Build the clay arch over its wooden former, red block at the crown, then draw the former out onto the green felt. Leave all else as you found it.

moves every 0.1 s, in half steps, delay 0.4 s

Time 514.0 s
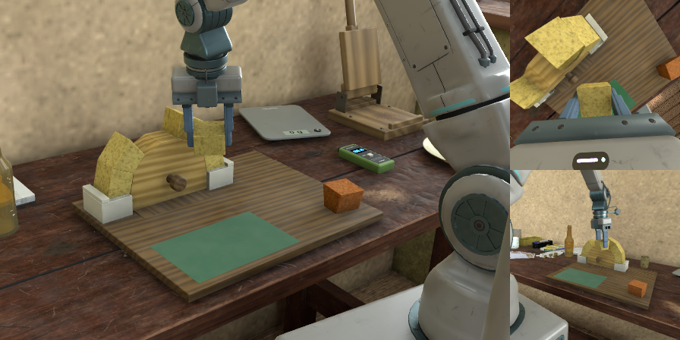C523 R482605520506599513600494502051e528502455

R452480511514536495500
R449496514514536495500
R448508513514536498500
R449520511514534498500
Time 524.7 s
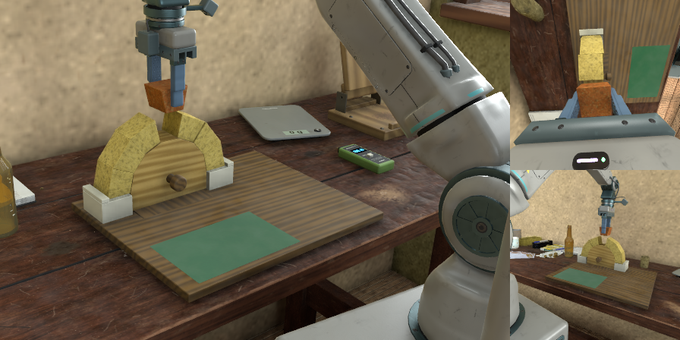C523 R462593533501600499568499427051e514518465

hold
hold
R501504498
R501510498
R500520500
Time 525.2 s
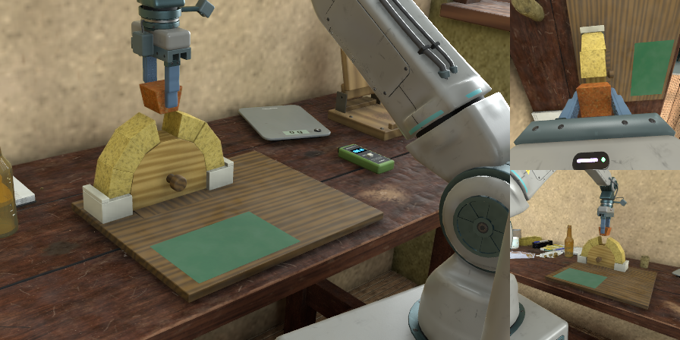C523 R460593533500600500566500425051e514518465

R500528500500502500500
R500532500
R501530498
R501524498
R500518500
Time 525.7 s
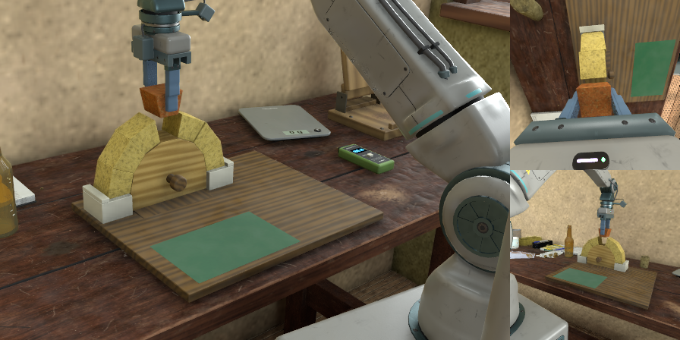C523 R460595533500600500566500425051e513519465

R500512500
R500510500
R500508500
hold
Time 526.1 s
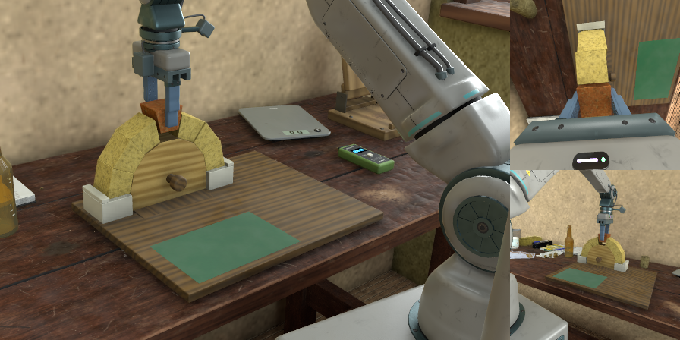C523 R460602533500600500565500424051e512520466

hold
hold
hold
R500500500500500500530
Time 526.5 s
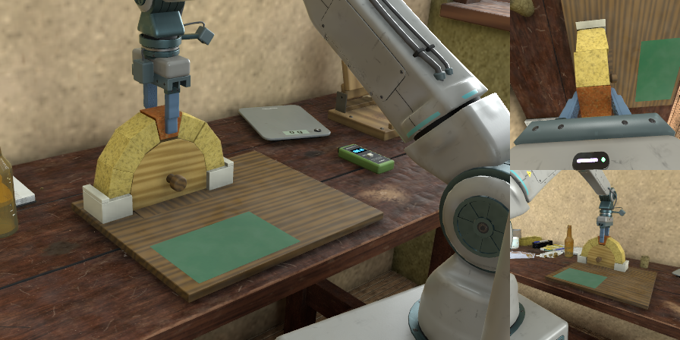C523 R460605533500600500565500424051e512521467

hold
hold
hold
R501498498
R501490498
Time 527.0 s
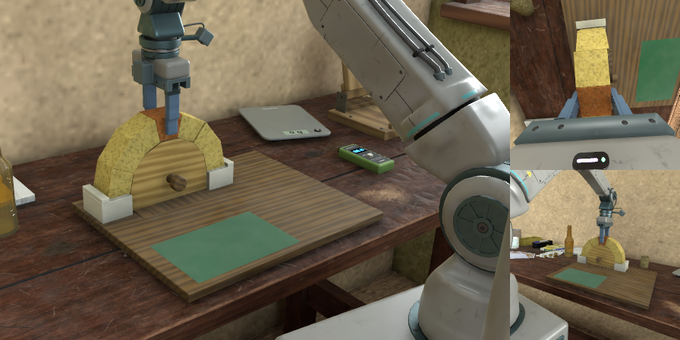C523 R460605533500600500565500424069e512521467

R500476500
R500456500
R501442498501496498500
R505440494502488497500
R506448489504478495500
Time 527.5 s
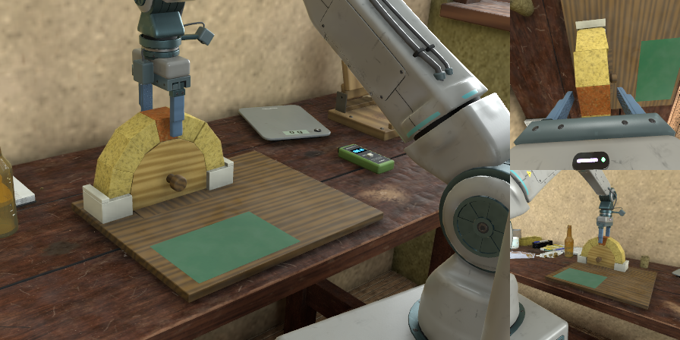C523 R460605533500600500565500424081e512521466

R508456486506470495500
R512462481508466493473
R514470475509464492500
R515478474509464492500
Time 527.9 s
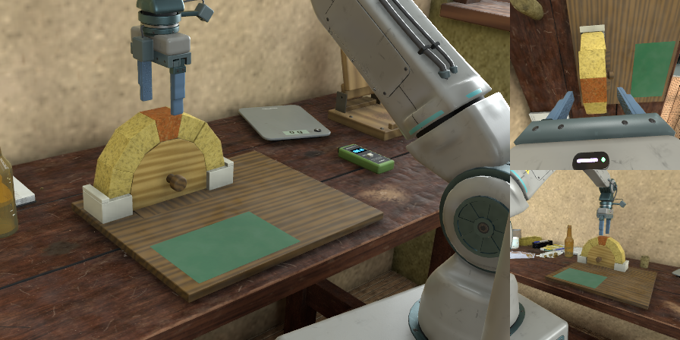C523 R460593532501600501568500427081e514518464

R516488472508466493500
R517496471508466493500
R516508472509464492500
R514520475509464492500
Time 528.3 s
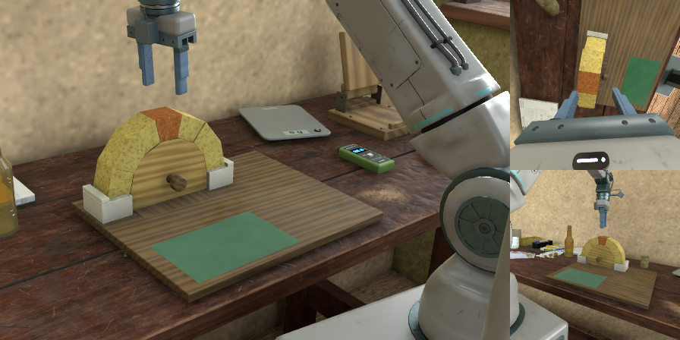C523 R462585528505600507584500446055e517511459

R513530480508464493500
R511536486508464493500
R508540489510464493500
R506542492510466493500
